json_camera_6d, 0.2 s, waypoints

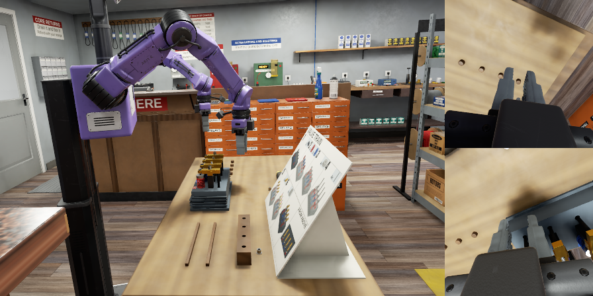R 74 8 1208, 4 97 24, -32 24 -92, 26. L -78 -91 1511, 5 97 24, -13 -24 96, 17. Base. Camera 474, -5 -97 -25
{"right": {"position": [0.074, 0.008, 1.208], "rotation": [0.947, 0.041, -0.318, -0.318, 0.245, -0.916], "gripper": 0.026}, "left": {"position": [-0.078, -0.091, 1.511], "rotation": [-0.991, 0.077, -0.111, -0.126, -0.236, 0.963], "gripper": 0.017}, "base": [0.000, 0.000, 0.000]}

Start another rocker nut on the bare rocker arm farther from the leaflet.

{"right": {"position": [0.127, 0.050, 1.203], "rotation": [0.977, -0.098, 0.189, 0.207, 0.228, -0.951], "gripper": 0.026}, "left": {"position": [-0.078, -0.091, 1.511], "rotation": [-0.991, 0.076, -0.111, -0.126, -0.237, 0.963], "gripper": 0.017}, "base": [0.000, 0.000, 0.000]}
